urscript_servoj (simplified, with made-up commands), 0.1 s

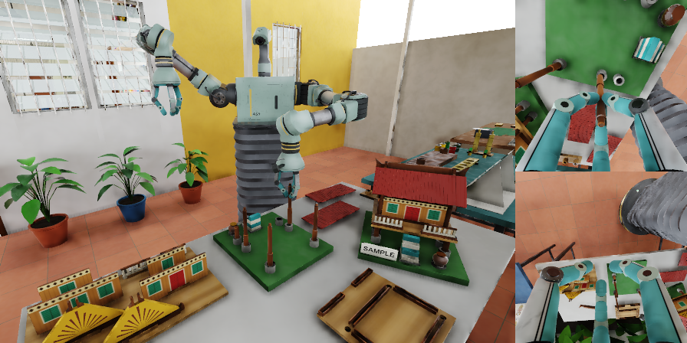R joints -13 130 21 113 -80 95 93, 375 -364 440, 0 0 -100, 0 100 0, 29, tips 0 -23 147, 20 11 147, -20 11 147. L joints 85 18 -96 86 -125 99 -61, 531 59 168, 0 0 -100, -15 -99 0, 6, tips 0 10 147, 10 -6 146, -10 -6 147. Torso joints 434. Base. Camera 1331 -58 530, -94 1 -33, 2 100 -2
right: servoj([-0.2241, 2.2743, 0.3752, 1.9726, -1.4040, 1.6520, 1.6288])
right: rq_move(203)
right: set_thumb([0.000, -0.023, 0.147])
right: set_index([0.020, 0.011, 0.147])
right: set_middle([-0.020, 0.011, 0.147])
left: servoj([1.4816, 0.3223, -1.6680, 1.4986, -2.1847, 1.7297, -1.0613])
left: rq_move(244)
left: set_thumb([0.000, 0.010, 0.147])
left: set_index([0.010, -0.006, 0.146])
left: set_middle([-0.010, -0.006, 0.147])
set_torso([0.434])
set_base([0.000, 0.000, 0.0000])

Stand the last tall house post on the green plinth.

right: rq_move(202)
left: servoj([1.4703, 0.3112, -1.6695, 1.4653, -2.1660, 1.7317, -1.0866])
left: rq_move(255)
left: set_thumb([0.000, -0.003, 0.140])
left: set_index([-0.006, 0.002, 0.136])
left: set_middle([0.006, 0.005, 0.136])
set_base([0.000, 0.000, 0.0002])
